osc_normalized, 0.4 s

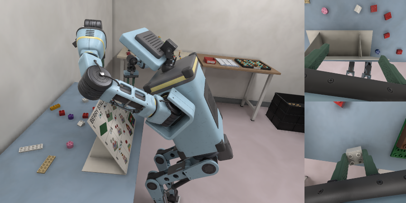R 484 -370 46, 0 1 -100, 80 60 1, 30. L 464 180 333, 0 0 -100, 2 -100 0, 110. Base. Camera -11 975 681, 19 -86 -47, -96 -27 9

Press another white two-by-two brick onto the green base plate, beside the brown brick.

[0.413, 0.182, 0.124, 0.004, -0.004, -0.231, 0.99, 0.000, 0.000, 0.000, 0.000, 0.000, 0.000, -1.00, 0.000, 0.000, 0.000]
